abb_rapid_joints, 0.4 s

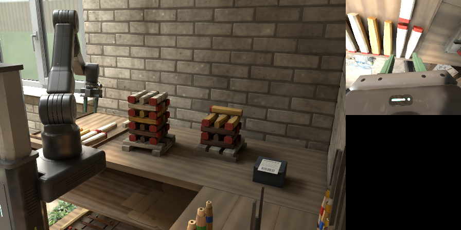R joints -36 49 76 5 70 16, 487 255 170, -26 -9 -96, 30 -95 0, 47. Torso joints 517. Base. Camera -689 -893 625, 84 45 -29, 48 -88 1
MoveAbsJ [-36.1,48.8,76.3,5.2,70.4,16.2], vmax, fine, tool0;
g_MoveTo 47.5;
Set_torso [517.3];
Set_base [0.0,0.0,0.0];

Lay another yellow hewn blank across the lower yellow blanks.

MoveAbsJ [-43.7,54.5,76.7,8.9,59.7,31.3], vmax, fine, tool0;
Set_base [0.1,0.1,0.0];
